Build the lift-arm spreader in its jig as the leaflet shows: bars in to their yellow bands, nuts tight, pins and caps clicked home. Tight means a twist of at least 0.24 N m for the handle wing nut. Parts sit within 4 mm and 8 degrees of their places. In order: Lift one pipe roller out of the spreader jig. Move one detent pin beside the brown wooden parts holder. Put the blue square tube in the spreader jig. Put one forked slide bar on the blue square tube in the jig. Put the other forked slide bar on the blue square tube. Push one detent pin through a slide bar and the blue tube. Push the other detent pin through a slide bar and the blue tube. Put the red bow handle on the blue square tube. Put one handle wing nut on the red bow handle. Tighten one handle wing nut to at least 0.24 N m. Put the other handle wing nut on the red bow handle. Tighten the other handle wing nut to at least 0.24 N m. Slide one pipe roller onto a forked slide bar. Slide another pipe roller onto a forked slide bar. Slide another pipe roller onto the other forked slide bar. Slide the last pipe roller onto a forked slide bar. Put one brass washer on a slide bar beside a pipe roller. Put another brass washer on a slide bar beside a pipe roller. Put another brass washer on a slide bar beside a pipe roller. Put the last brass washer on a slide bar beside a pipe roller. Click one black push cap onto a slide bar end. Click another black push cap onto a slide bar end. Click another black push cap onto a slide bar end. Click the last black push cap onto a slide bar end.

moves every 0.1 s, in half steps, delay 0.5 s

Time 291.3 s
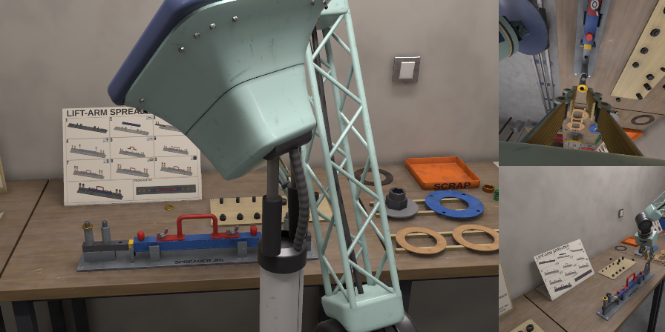C525 R526684586547588504491501600026e518528502

R484508497501500498500
R470516494
R470522497
R485522499
R494524499
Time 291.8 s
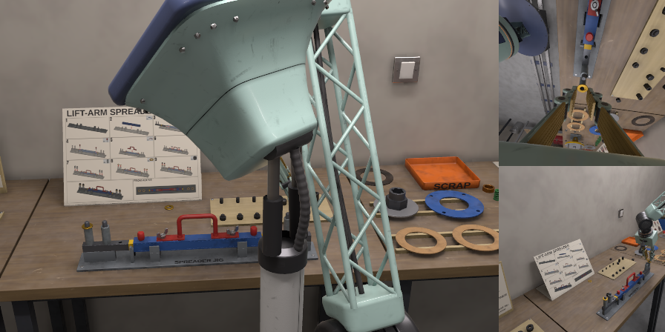C525 R527684586546589504491500600026e519528502

R498522499499500502500
R500514500
hold
hold
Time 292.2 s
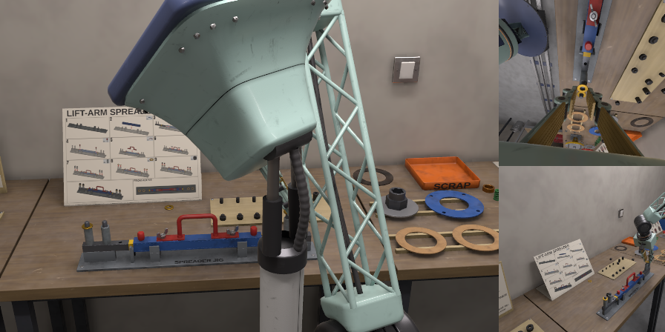C525 R522687585548588504491500600026e515529504

R500502500500500500514
hold
hold
hold
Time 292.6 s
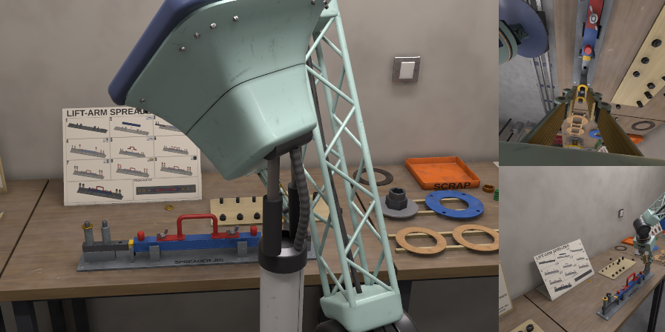C525 R521690585547588504491501600026e514531506

hold
hold
R493464505500496500504
R480434515500490500500
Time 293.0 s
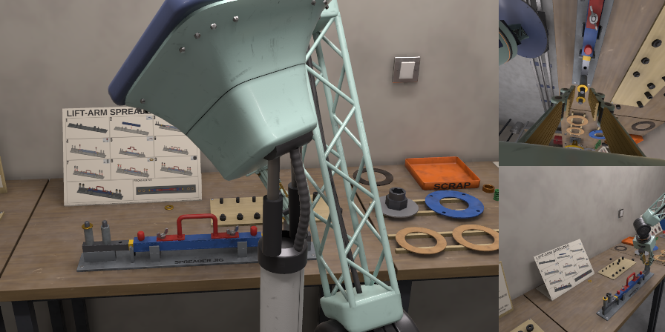C525 R521691585547588504491500600040e514531507

R450432534501476498500
R423462558501460498500
R406494570500452496500
R403518571502448496500
R400536573504448497500
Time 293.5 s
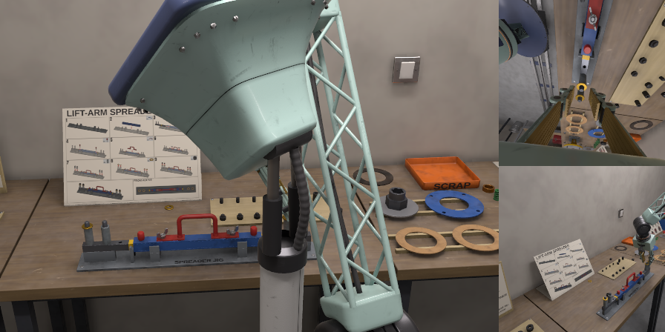C525 R520686586547588505489501599041e514530505

R400536569504448500500
R399538571504446502500
R401540572504446502500
R400538573505446503500
